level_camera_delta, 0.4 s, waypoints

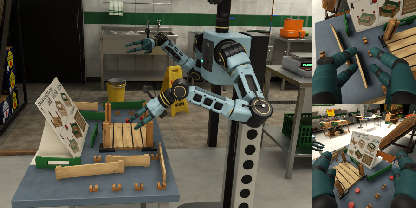R -101 289 1918, -61 16 -78, -78 7 62, 112, tips 19 -66 131, 19 66 131, -19 66 131, -19 -66 131. L -67 476 1264, -75 65 12, 23 8 97, 22, tips 19 18 131, 19 -20 132, -19 -20 132, -19 20 132. Base. Camera 665, 1 30 95, 100 -2 0

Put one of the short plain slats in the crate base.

R500500500500500500500 L439587475506460462492t500497500i500504500m500504500r500496500
